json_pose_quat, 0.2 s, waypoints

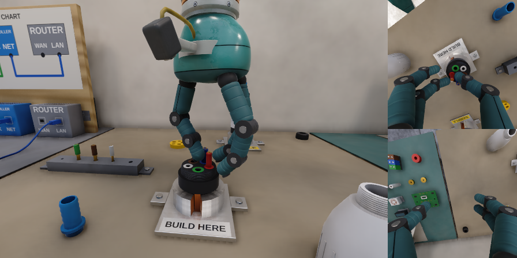R 449 -309 1060, 0 -1 -100, 13 99 -1, 83, tips 0 -51 145, 12 49 147, -12 50 147. L 396 13 932, -1 0 -100, 54 84 0, 17, tips 0 13 144, 12 -31 146, -12 -11 143. Base. Head 6 14. Camera 195 9 1014, 96 9 -25, 10 -100 0
{"right": {"position": [0.449, -0.309, 1.060], "rotation": [0.002, -0.067, -0.998, 0.003], "gripper": 0.083, "thumb": [0.000, -0.051, 0.145], "index": [0.012, 0.049, 0.147], "middle": [-0.012, 0.050, 0.147]}, "left": {"position": [0.396, 0.013, 0.932], "rotation": [0.003, -0.279, -0.960, -0.001], "gripper": 0.017, "thumb": [0.000, 0.013, 0.144], "index": [0.012, -0.031, 0.146], "middle": [-0.012, -0.011, 0.143]}, "base": [0.000, 0.000, 0.000], "head": [0.097, 0.250]}

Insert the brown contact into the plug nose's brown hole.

{"right": {"position": [0.450, -0.309, 1.060], "rotation": [-0.001, -0.066, -0.998, 0.005], "index": [0.012, 0.050, 0.147]}, "left": {"gripper": 0.020, "thumb": [0.000, 0.015, 0.145], "middle": [-0.012, -0.013, 0.145]}, "head": [0.109, 0.251]}
